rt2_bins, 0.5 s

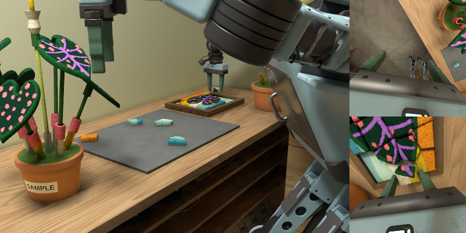R 155 -809 65, 1 0 -100, 70 -72 1, 56. L 512 305 373, -1 -1 -100, 0 -100 1, 110. Base. Camera 412 973 470, -3 -96 -29, -100 4 -2

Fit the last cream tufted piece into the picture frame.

0 127 127 128 128 128 126 130 128 128 128 128 128 128 0 128 128 128
